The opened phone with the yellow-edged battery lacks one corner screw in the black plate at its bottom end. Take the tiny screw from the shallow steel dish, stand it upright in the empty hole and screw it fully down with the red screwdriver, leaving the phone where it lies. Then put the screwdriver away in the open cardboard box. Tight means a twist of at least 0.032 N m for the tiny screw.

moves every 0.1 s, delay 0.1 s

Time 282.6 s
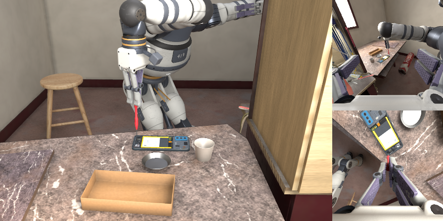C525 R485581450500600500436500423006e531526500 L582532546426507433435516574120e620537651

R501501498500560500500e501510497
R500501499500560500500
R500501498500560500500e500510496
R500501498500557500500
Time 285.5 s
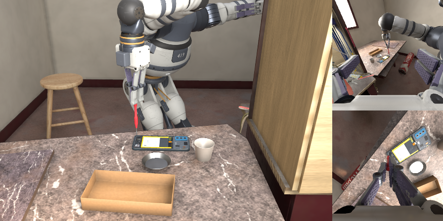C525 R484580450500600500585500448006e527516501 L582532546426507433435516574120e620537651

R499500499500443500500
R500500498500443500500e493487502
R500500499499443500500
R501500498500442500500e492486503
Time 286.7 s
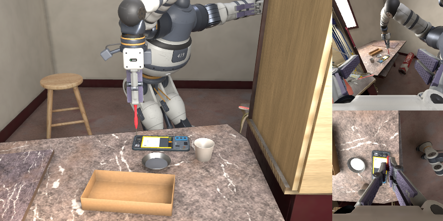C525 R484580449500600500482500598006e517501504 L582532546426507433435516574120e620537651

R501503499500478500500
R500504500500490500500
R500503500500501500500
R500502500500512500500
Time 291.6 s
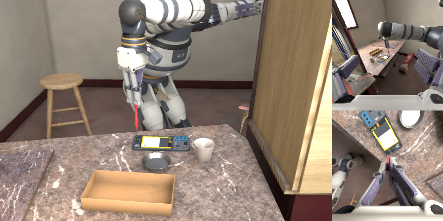C525 R485580450500600500452500412006e530526499 L582532546426507433435516574120e620537651

R499500501499441500500e499492503
R499500501499442500500
R499500501500442500500
R499499500500442500500e496487503
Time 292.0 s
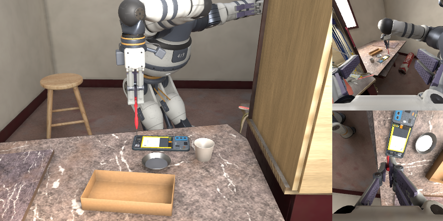C525 R484580450500600500527500404006e529522500 L582532546426507433435516574120e620537651

R499500500500441500500
R499500499500441500500e496489502
R500500500500442501500
R499500499500442500500
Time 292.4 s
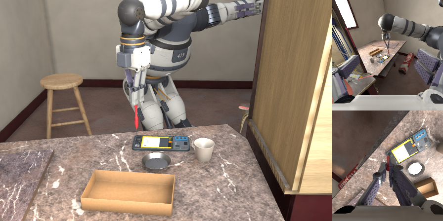C525 R484580450500600500588500452006e527517501 L582531546426507433435516574120e620537651

R500500500500442500500e493486503
R500499499500441500500
R500499500499441500500e493488503
R500499499500441500500
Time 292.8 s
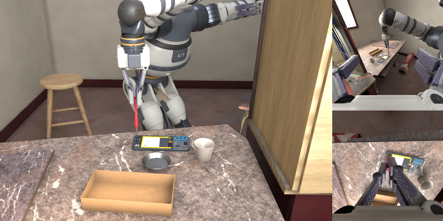C525 R484580450500600500596500528006e525511502 L582532546426507433435516574120e620537651

R500500499500442500500
R500500499500442500500e490485503
R500500500499442500500
R501500499500442500500e489485504
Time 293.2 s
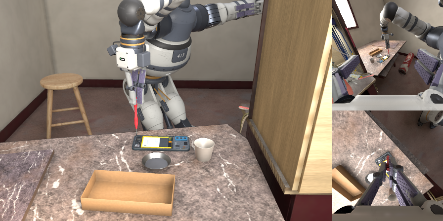C525 R484580449500600500548500588006e520505503 L582532546426507433435516574120e620537651

R501499500500442500500
R501499500500445500500e487485504
R501500500500464500500
R500500500500484500500
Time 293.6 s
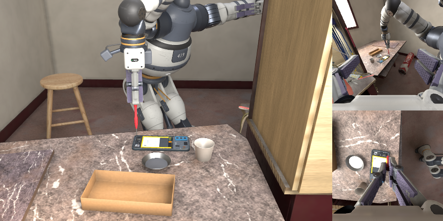C525 R484580449500600500476500597006e515499504 L582532546426507433435516574120e620537651

hold
hold
hold
R500501500
R500502500
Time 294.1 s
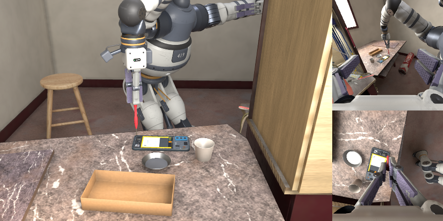C525 R484580449500600500469500595006e514498505 L582532546426507433435516574120e620537651

R500503500
R500503500500501500500
R500502500500507500500
R500502500500516500500
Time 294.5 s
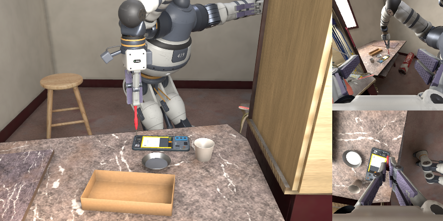C525 R484581449500600500470500595006e514499504 L582532546426507433435516574120e620537651

R499502500500527500500e509509498
R499502500500537500500
R499502500500547500500
R499502500500555500500e514517497
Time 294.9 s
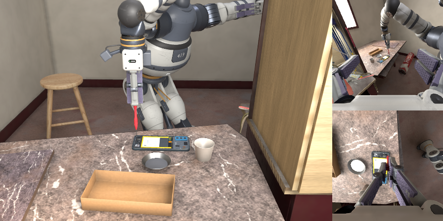C525 R484581449500600500501500600006e517501504 L582532546426507433435516574120e620537651

R499502501500560500500
R501501501500558501500e514519497
R500502500501546500500
R500502500501532500500
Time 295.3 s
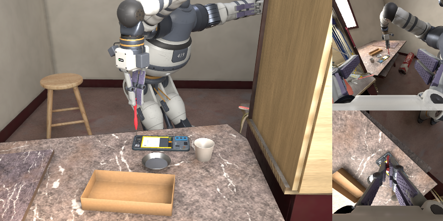C525 R484581450500600500569500573006e522507503 L582532546426507433435516574120e620537651

R500501501500523500500
R500501501500520500500e506509499
R500501501500520500500
R500501499501523500500
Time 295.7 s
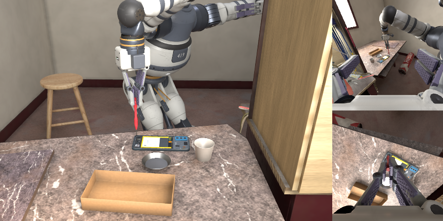C525 R484581450500600500590500543006e524510502 L582532546426507433435516574120e620537651

R500501500501535500500
R500501501500549500500e507512498
R501501501500558501500
R501501501500560500500e508516498
